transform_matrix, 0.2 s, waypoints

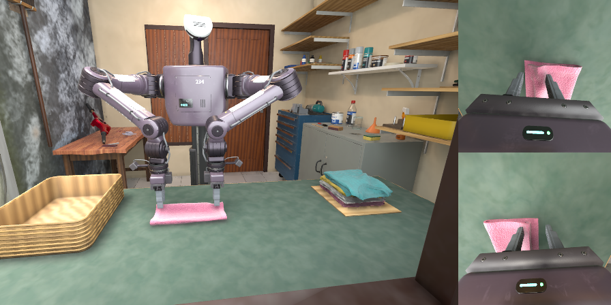R 422 -67 38, 0 0 -100, -97 -23 0, 46. L 384 138 38, 0 0 -100, 97 22 0, 46. Base. Camera 1198 261 453, -96 -9 -27, -9 100 0
right matrix: 0.230 -0.973 -0.003 0.422 -0.973 -0.230 -0.002 -0.067 0.001 0.004 -1.000 0.038; gripper: 0.046
left matrix: -0.225 0.974 0.000 0.384 0.974 0.225 -0.003 0.138 -0.003 0.000 -1.000 0.038; gripper: 0.046
base: 0.000 0.000 0.000

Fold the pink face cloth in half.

right matrix: 0.230 -0.973 -0.003 0.421 -0.973 -0.230 -0.002 -0.067 0.002 0.004 -1.000 0.049
left matrix: -0.225 0.974 0.001 0.382 0.974 0.225 -0.003 0.137 -0.003 0.000 -1.000 0.050
